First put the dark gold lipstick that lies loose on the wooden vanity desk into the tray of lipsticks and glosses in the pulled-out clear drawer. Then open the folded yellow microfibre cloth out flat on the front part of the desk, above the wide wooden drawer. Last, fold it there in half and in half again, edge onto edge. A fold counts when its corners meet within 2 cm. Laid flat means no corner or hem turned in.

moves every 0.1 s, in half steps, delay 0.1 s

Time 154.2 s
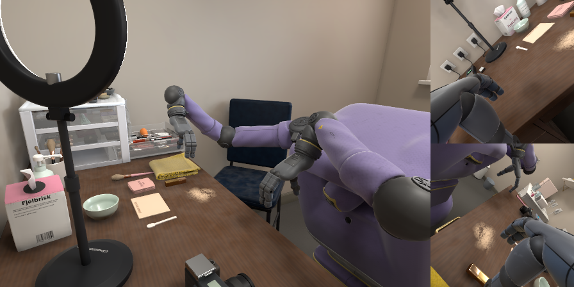C517 R474573464488599494547500412082t517489604i526592607m507592607e514574513 L543581397501600499588500547083t517511604i526408607m507408607e574549335

Re496510494
R504498500
hold
L503502499
hold
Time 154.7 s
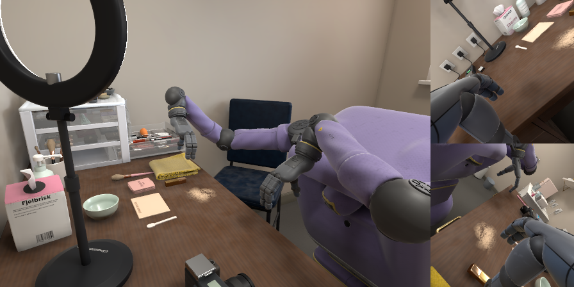C517 R474574465488599494547500412082t517489604i526592607m507592607e513577513 L543582397501600499588500547083t517511604i526408607m507408607e573550335

Rt500503501i500497500m500497500
R501502498t500511501i500488500m500488500
R499510497t500511501i500488500m500488500e501502503
R496522494t500513500i500488500m500488500e503500508
R492530490t500511500i500488500m500488500e505500509
R489538486t500513500i500488500m500488500e504502506
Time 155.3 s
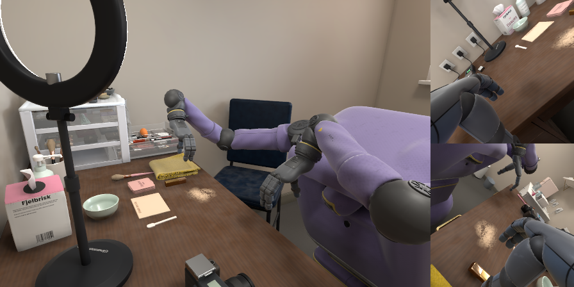C517 R473577464488599494547500412063t517501606i526580607m507580607e513577514 L543582397501600499588499547083t517511604i526408607m507408607e573551335

R486542487t500513500i500488500m500488500e504502506
R486544487t500504500i500498500m500499500e503504503
R487544485t501515498i500491498m500496499e501508498
R489542486499498502500t500502500i500496500m500496500
R492538490t500499500i500497500m500498500
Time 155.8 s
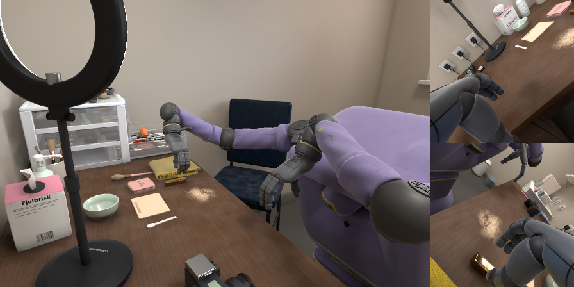C517 R469589460488599494547500412036t517516606i526567607m507567607e514578517 L543582397501600499588499547083t517511604i526408607m507408607e573551335

R494534493t501513497i500488497m500494499
R498528495t500499500i500499500m500499500
R501522498
R503518499
R503512499
